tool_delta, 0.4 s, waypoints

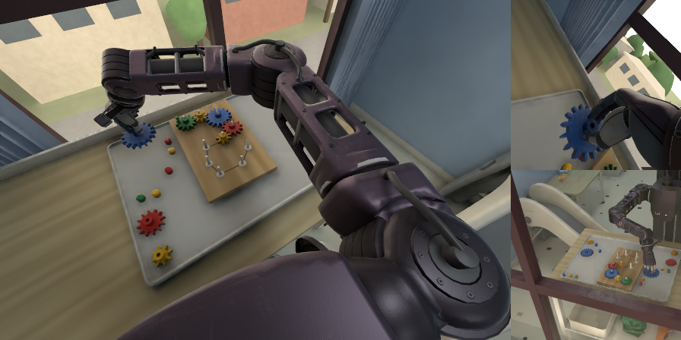R -317 373 349, 0 100 1, -88 -1 48, 15, tips 13 22 104, 20 50 105, 6 50 105, -8 33 51, -18 34 46. Base. Camera 493, 0 86 52, 100 0 0

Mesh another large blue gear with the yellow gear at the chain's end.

R474450495501501504485t501511498i499494498m500495498r500501498l500500498 B500500500
